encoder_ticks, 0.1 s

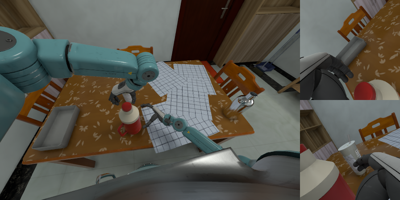R joints 0 24 -29 101 -109 19 -157, 413 -39 147, 9 94 -33, 100 -10 0, 96, tips 15 -24 116, 21 118 116, 4 119 118. L joints 104 -2 -107 89 -89 109 -16, 419 32 302, 0 0 -100, -24 -97 0, 57, tips 15 -11 124, 21 -82 125, 4 -83 125. Torso joints 390. Base. Head -13 52. Camera 115 -17 679, 60 -14 -79, -22 -97 0
2044,2316,1724,3198,808,2261,257,96,15,-24,116,21,118,116,4,119,118,3231,2021,830,3058,1033,3287,1868,57,15,-11,124,21,-82,125,4,-83,125,390,0,0,2048,1901,2640

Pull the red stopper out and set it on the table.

2080,2276,1662,3150,723,2219,320,96,15,-24,116,21,118,116,4,119,117,3232,2022,831,3059,1034,3287,1869,57,15,-11,124,21,-83,125,4,-83,125,389,0,0,2048,1901,2640
